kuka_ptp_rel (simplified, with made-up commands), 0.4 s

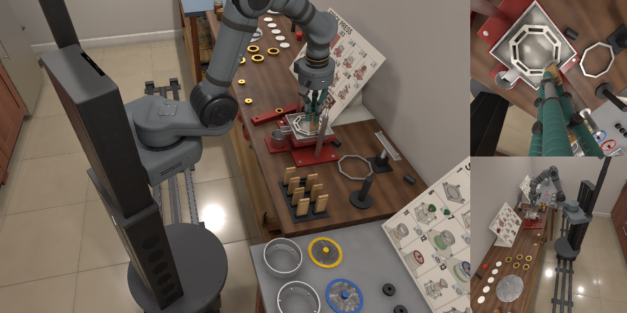R joints 41 -26 13 118 -15 51 -91, 495 -191 951, 9 -4 -100, 89 -44 10, 14. Torso joints 721. Base. Camera -219 -708 1648, 42 55 -72, 79 -62 -1

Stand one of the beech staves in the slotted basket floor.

PTP_REL {A1 0.14, A2 -0.17, A3 0.22, A4 1.20, A5 0.21, A6 -2.40, A7 0.59}
GRIP(0.0)
